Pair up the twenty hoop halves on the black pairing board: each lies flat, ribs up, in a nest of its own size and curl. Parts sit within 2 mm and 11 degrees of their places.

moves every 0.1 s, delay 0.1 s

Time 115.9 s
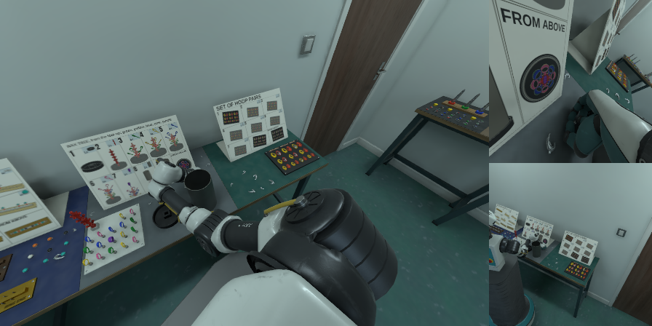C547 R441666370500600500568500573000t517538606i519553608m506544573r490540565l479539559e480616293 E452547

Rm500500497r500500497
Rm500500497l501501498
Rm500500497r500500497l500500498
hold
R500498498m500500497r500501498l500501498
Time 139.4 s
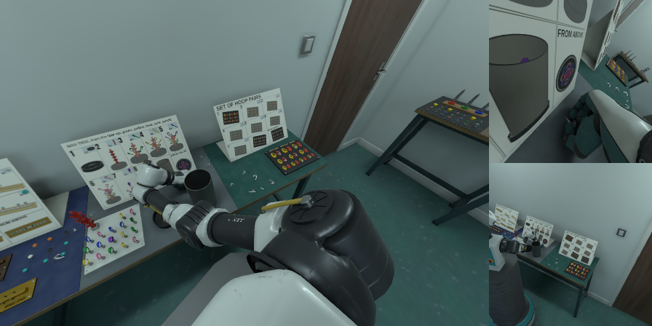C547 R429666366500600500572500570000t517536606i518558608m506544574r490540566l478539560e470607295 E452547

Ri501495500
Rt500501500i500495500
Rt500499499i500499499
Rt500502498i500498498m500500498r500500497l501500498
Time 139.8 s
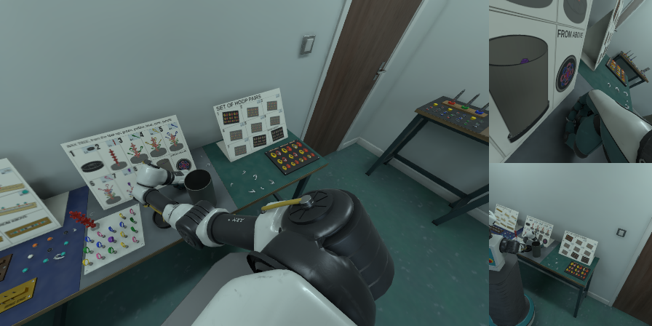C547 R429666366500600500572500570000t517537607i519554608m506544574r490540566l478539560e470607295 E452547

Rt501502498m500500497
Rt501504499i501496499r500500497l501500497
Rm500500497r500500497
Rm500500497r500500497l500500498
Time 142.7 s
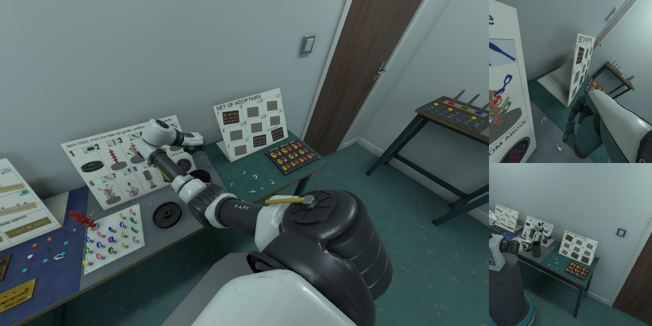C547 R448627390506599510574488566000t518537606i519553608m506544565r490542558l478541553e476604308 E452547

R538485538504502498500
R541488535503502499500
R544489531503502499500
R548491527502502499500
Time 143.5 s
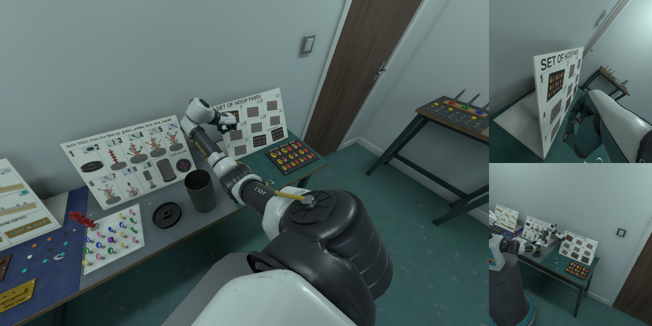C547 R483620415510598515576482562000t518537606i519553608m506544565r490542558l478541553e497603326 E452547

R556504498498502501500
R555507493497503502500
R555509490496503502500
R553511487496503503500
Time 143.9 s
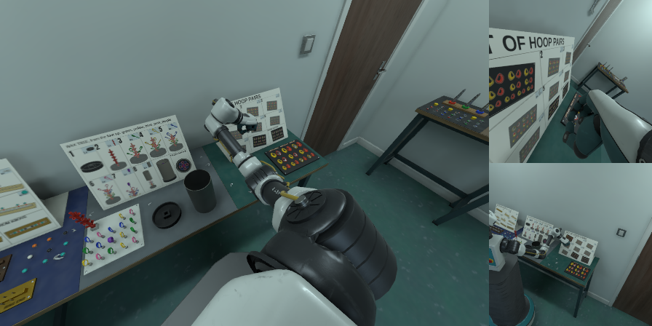C547 R506623416509599513579485560000t518537606i519553608m506544565r490542558l478541553e518608328 E452547

R553514486496503503500
R551518486496503503500
R549522487496503503500
R544527487496503503500
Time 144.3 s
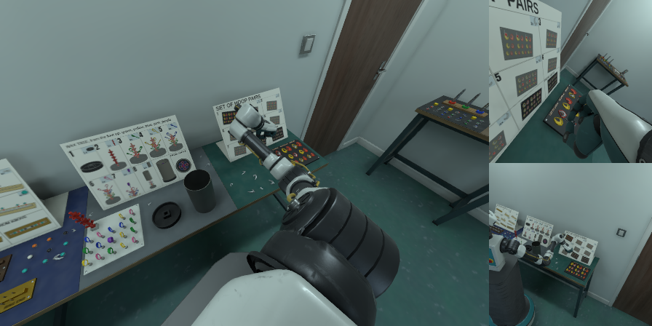C547 R527629411505600507582492557000t518537606i519553608m506544565r490542558l478541553e545606326 E452547

R540533488496503503500
R531538490496503503500
R524540493497502502500
R514537496498502501500
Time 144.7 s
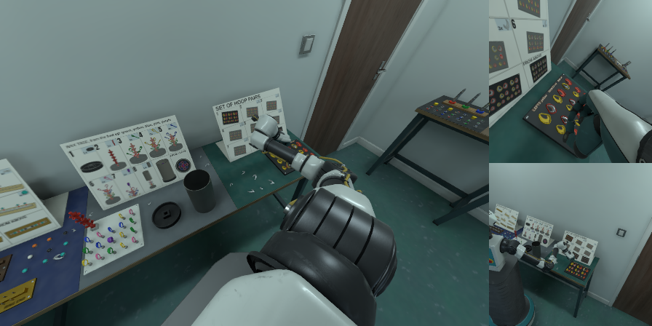C547 R543643406501600502584498554000t518537606i519553609m506544565r490542558l478541553e566597323 E452547

R507530497
R501519498500501500500
R500509499500501500500
R500502499
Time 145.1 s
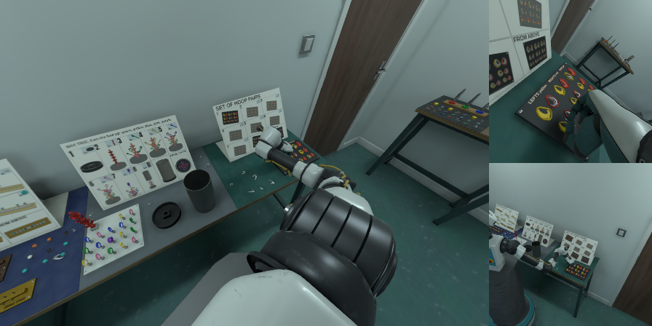C547 R547656405500600500585500552000t518537606i519553609m506544565r490542558l478541553e565602319 E452547

hold
hold
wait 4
R499498500
hold
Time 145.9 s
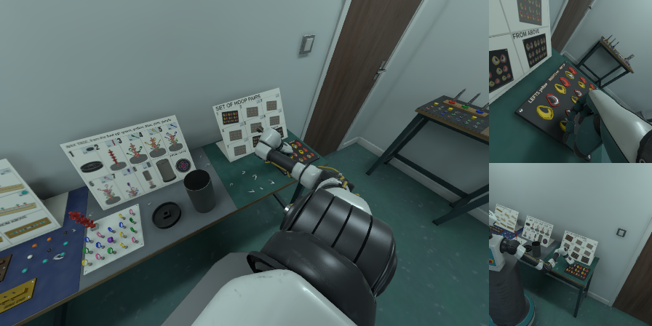C547 R547657405500600500585500552000t518537606i519553609m506544565r490542558l478541553e564603319 E452547

hold
R499499499
hold
hold
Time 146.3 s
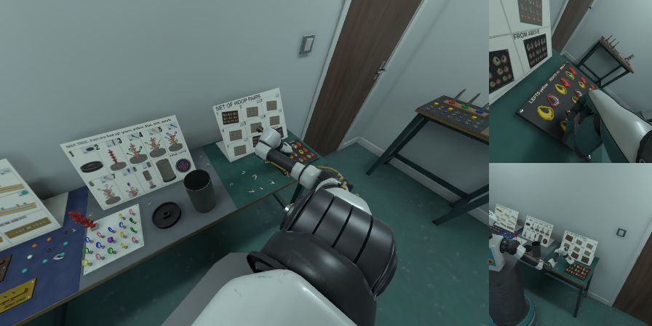C547 R547657405500600500585500552000t518537606i519553609m506544565r490542558l478541553e563603319 E452547

R500502497
R501507494
R501510493501500500500
R500508495
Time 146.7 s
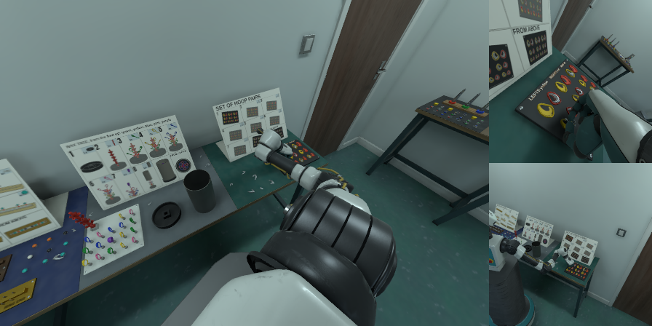C547 R547659404500600499585500552000t518537606i519553609m506544565r490542558l478541553e564604319 E452547

R499505498
R499504499
hold
R500500499
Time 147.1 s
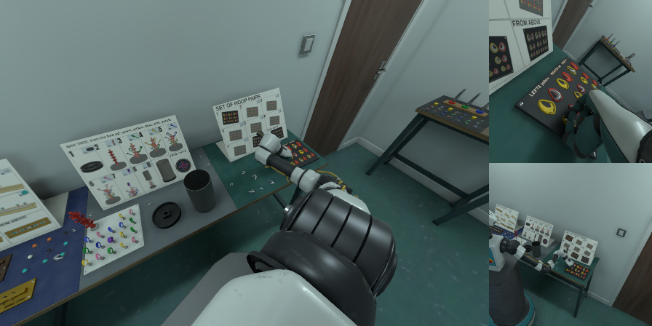C547 R547662403500600500585500552000t518537607i519553608m506544565r490542558l478541553e563606317 E452547

hold
hold
Rt501501499i500498499
Rt500501500i500500501
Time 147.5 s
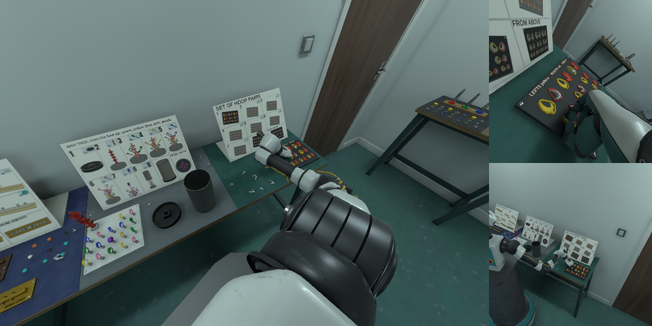C547 R547662403500600501585500552000t518537607i519553608m506544565r490542558l478541553e563606317 E452547

Rt500498500i500502500
Rt500496500i500505500
Rt500493502i499509500m500500502r500500502l500500501
Rt500497500i499509500m500500505r500499505l500500503
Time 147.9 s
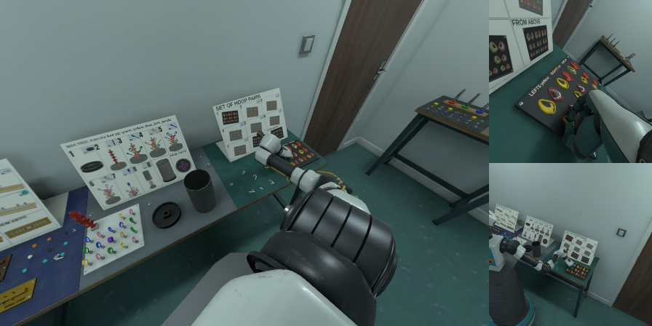C547 R547662403500600500585500552000t518534606i520555608m506544565r490542558l478541553e563606317 E452547

Rt500499500i499508500m500500506r500500504l501498505
Ri498505500m500500506r500500504
Rt500501499m500500504r500500502
Ri499499501m500500503r500500502l500500502
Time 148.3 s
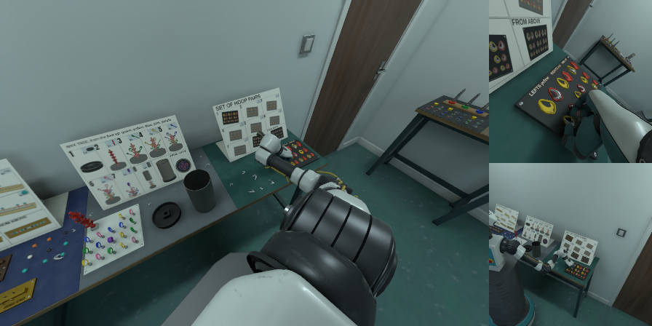C547 R547663403500600500585500552007t518532607i518565607m506544572r490541563l479539557e563606317 E452547

R499498499i500497500r500500502l500500502
Rt500502499i500499499r500499502
Rt500504499i500497498m500500497r500499499l501500498
Ri500498499r500500497
R499496499m500500497
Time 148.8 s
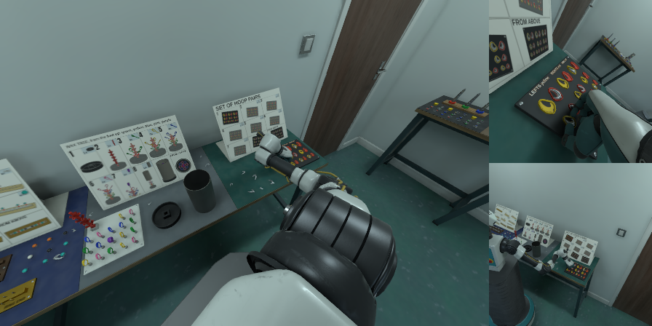C547 R547663403500600500585500552004t518534605i518563607m507543573r490541565l479539559e563606317 E452547

R499493499t500497501i500499501m500500503r500500502l500500502
R500488499t500498500i500499500m500500503l500500502
R500485498t500496501i500501501l500500502
R496484495500497500500t500499501i500500501l500500501
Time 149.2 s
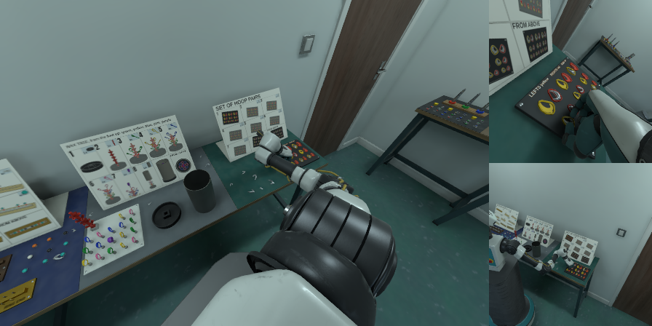C547 R547661403500600501585500552003t518534606i518561607m507543573r490540565l479539559e564604317 E452547

R491485490500493500500t500499501
R483488480500489500500i500499500
R477491472499486500500
R472494466499484500500
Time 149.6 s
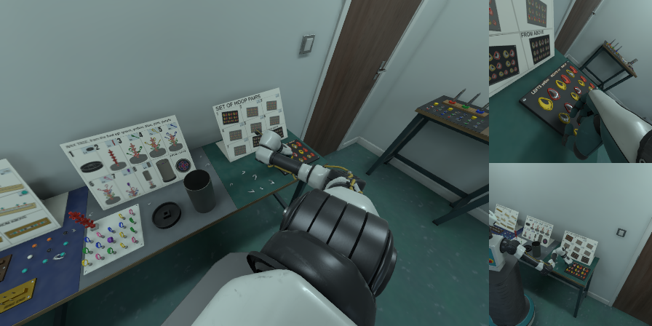C547 R545656400500600501582500557005t518533607i518562608m507543574r490541566l478539560e571599317 E452547

R470496464499483500500
R469497463500482500500
R469497464500482500500
R468498464499482501500
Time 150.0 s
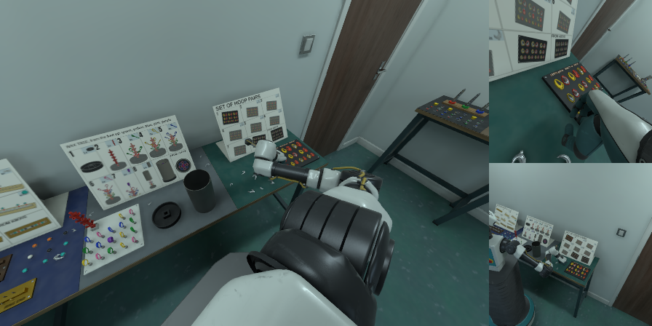C547 R533654385500600501565499576004t518533607i518561608m507543574r490541566l478539560e578595314 E452547

R468499464499482501500
R468499464500482500500
R468499464500482500500
R470500465500483500500
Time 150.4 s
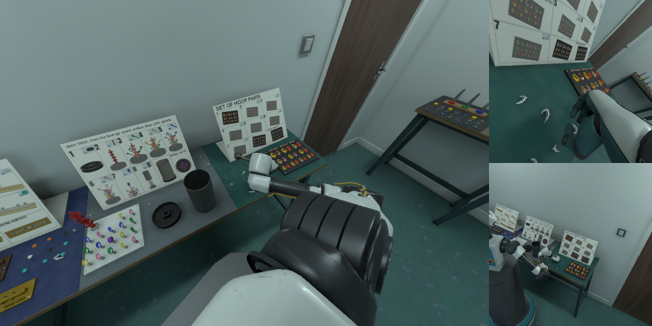C547 R520653371500600500543500590004t518533607i518561608m507543574r490541566l478539560e578604304 E452547

R473503469500484500500
R478508476500487500500
R484510483500490500500
R491509490500494500500
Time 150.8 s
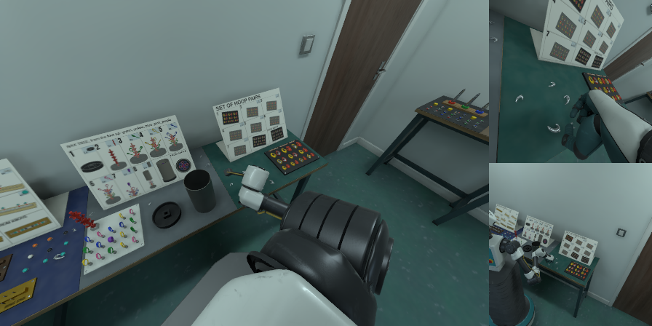C547 R510655359500600501523499597004t518533607i518561608m507543574r490541566l478539560e569619288 E452547

R496506496500497500500
R498503499
hold
R498499499
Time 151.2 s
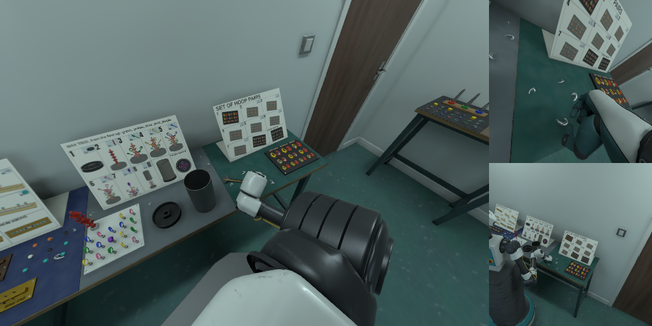C547 R508658356500600501517499599004t518533607i518561608m507543574r490541566l478539560e567622283 E452547

hold
hold
hold
hold
hold
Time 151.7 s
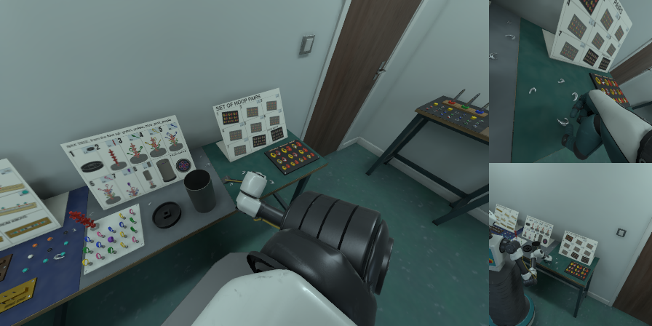C547 R508658356500600501517499599004t518533607i518561608m507543574r490541566l478539560e567622282 E452547

hold
R498500500
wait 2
R499498500
hold
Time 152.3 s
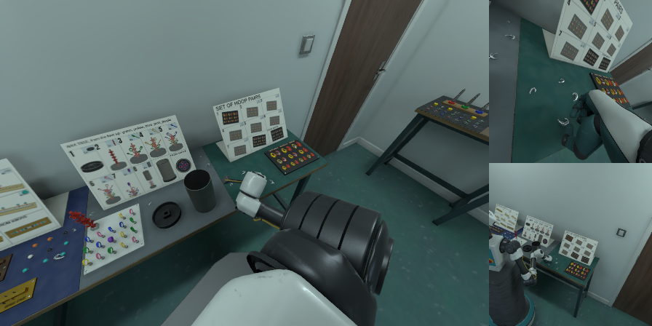C547 R508658356500600501517499599004t518533607i518561608m507543574r490541566l478539560e566622282 E452547

R499500500
R498506501499499500500
R497511502
R497513502
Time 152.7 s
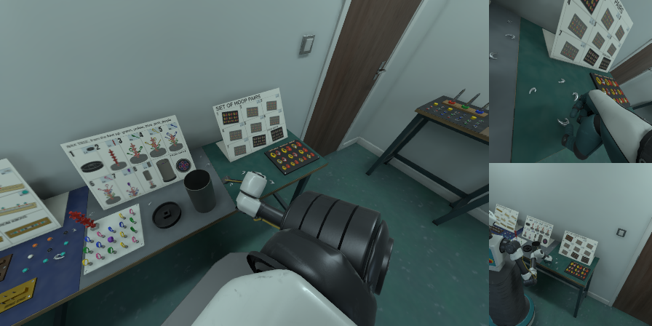C547 R508659357500600500517500599004t518533607i518561608m507543574r490541566l478539560e566622282 E452547

R497513501
R498510500
R498508500
R499505500
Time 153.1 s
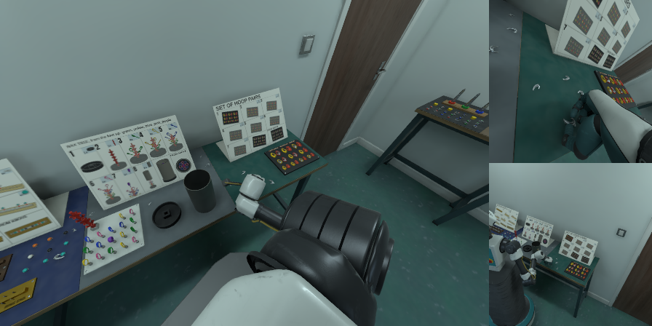C547 R507664357500600500516500599004t518533607i518561608m507543574r490541566l478539560e564624280 E452547

R499503500
hold
hold
hold
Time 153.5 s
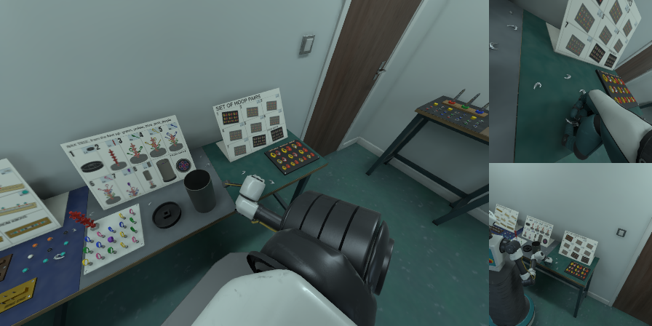C547 R507666358500600500516500599004t518533607i518561608m507543574r490541566l478539560e563624279 E452547

Rt500505500i501495500
hold
hold
Ri500495500
Ri500495500
